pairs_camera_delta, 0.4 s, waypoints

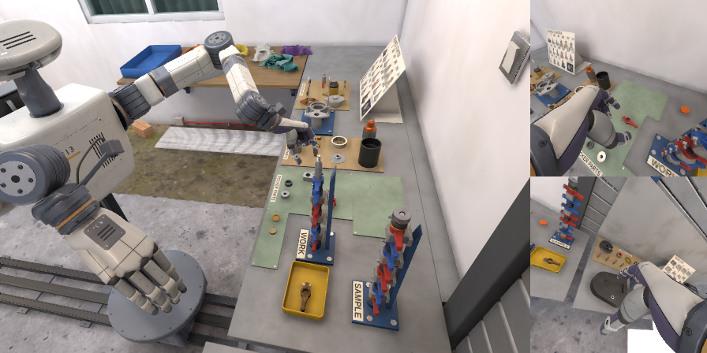R -183 158 491, 9 74 67, 87 27 -41, 96, tips 15 -12 123, 21 106 124, 4 106 125, -13 107 122, -28 104 102. L 126 -66 932, 39 88 27, -77 47 -42, 34, tips 15 -13 125, 15 -81 126, 6 -43 74, -10 -40 66, -21 -39 59. Camera 833, -9 -74 -67

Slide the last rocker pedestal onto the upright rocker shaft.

R: position x=+0 y=+0 z=+0 | L: position x=+26 y=-1 z=+167 rotation rx=-0.9 ry=-9.4 rz=-8.4 grip=+1 thumb thumb_x=+0 thumb_y=+0 thumb_z=+0 index index_x=+0 index_y=+0 index_z=+0 middle middle_x=+1 middle_y=+0 middle_z=+0 ring ring_x=+0 ring_y=+0 ring_z=+0 little little_x=+1 little_y=+0 little_z=-1
